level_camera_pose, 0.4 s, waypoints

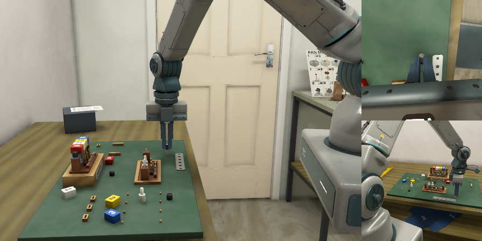R -40 309 941, 0 100 0, 100 0 6, 5. Base. Camera 354, 0 25 97, 100 0 0
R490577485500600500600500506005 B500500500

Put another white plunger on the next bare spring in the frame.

R490574485500600500600500506006
